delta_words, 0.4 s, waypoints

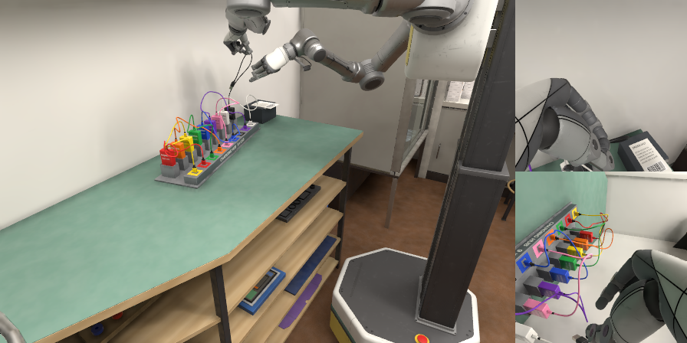R -23 295 1297, -75 53 40, -48 0 -88, 11, tips 15 32 134, 17 70 135, 6 47 80, -11 43 71. L -54 213 1358, 39 82 43, 74 0 -67, 0, tips 19 -46 123, 20 -57 125, 7 -48 67, -11 -47 60. Base. Camera 1373, -2 48 88, 100 4 0

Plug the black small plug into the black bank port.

R right 0 close 1t500500500i500500500m500500500r500500500 L right 17 down 10 near 6 tipaway 0 open 1t504469480i507530476m500500500r500500500 B500500500
